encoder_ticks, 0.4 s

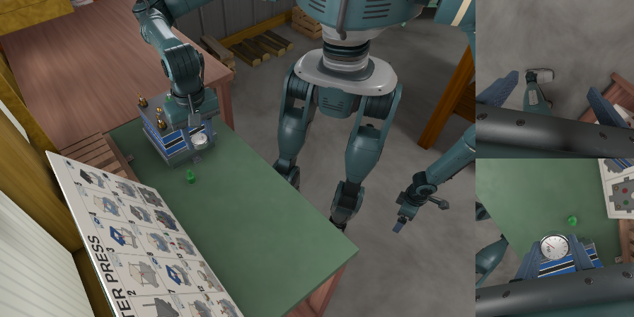R joints 65 49 -69 106 -105 96 -2, 447 -225 999, 1 0 -100, 82 -58 0, 42. L joints 6 35 -93 50 -162 15 -25, 97 328 495, -1 -1 -100, 99 -17 -1, 110. Torso joints 487. Camera 853 134 1533, -55 -35 -75, -46 88 -7
2792,2610,1267,3255,856,3139,2027,42,2120,2442,986,2617,207,2223,1768,110,487

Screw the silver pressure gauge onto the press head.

2872,2736,1312,3297,969,3208,1909,33,2119,2444,987,2620,206,2225,1768,110,487
